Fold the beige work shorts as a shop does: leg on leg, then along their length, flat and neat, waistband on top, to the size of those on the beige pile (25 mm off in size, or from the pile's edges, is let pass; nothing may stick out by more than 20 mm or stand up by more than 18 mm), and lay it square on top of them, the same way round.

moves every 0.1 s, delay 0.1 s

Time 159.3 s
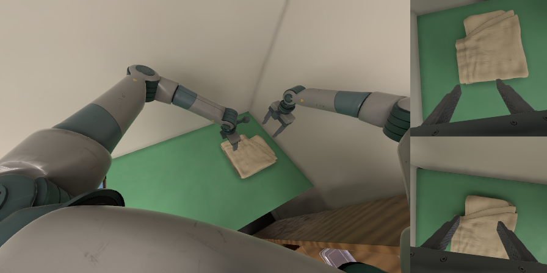C554 R595664381497600507538508408090e625558304 L537669361521596518541508409090e446569358 E514554

L502487482
L501491488501500498500
hold
hold
hold
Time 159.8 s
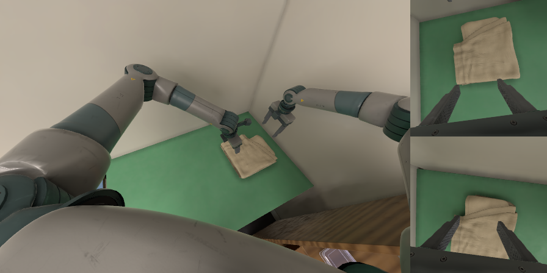C554 R595664381497600507538508408090e625558304 L538664356525595520542509410090e444568358 E514554

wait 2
R500503500500500499495 L494498496501500499500
R501508501500500498489 L490497493501500499503
R501512502500500497500 L485497491501501498500
R501514502500500496492 L483497490501501497503
R502516502500500496500 L481497489501500497500
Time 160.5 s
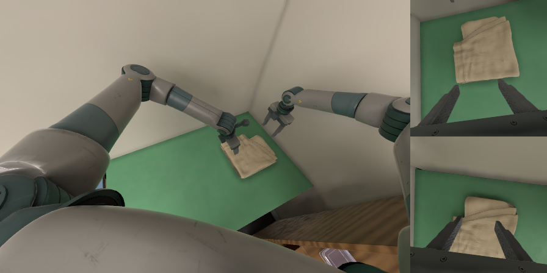C554 R596666382499600507539507408079e623560305 L535664354526594521542509410093e441569358 E514554

R502518503500500495492 L480496488501500497500
R503519503500500495500 L479496488502500497500
R503520503500500495491 L478495487502500496504e474501497
R503521502501500495500 L477495486502500496500
R503521503501500494490 L476495486501500496500
